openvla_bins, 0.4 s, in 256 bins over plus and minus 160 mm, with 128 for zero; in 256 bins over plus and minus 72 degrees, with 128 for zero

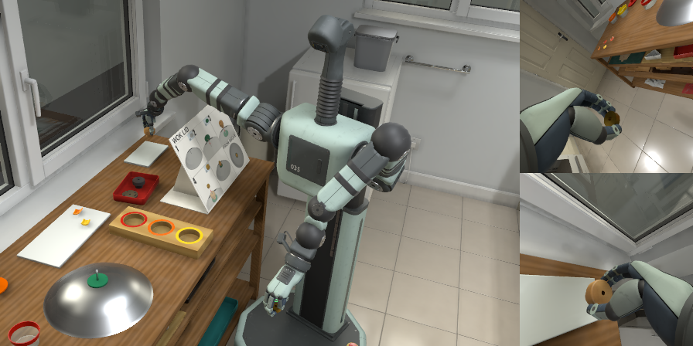R -453 -177 2232, -6 86 51, -47 -48 74, 39, tips 12 11 105, 20 63 105, 5 63 105, -8 35 48. L 40 331 1350, -6 86 51, 65 -36 67, 20, tips 12 -22 104, 21 -54 106, 5 -55 105, -9 -36 47. Base. Camera 1131, 7 -85 -51

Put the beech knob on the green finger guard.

110 137 59 130 111 118 79 128 128 128 128 128 128 128 128 128 128 129 127 128 128 128 128 128 128 17 128 128 128 128 128 128 128 128 128 128 128 128 128 128 128
